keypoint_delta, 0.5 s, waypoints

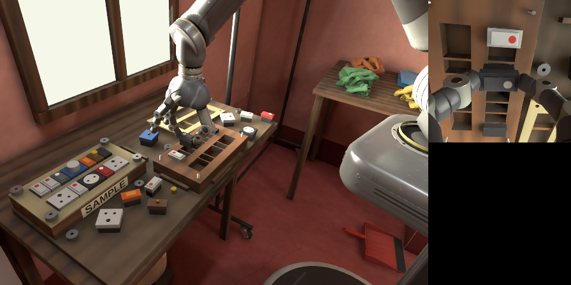R -46 447 685, -3 100 1, -87 -3 50, 40, tips 0 -33 175, 30 95 176, 0 29 177, -30 95 176. Camera 566, 4 57 82, 100 -7 0

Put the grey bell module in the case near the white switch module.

R503505509485499508512500495t500519494i500500500m500472490r500500500
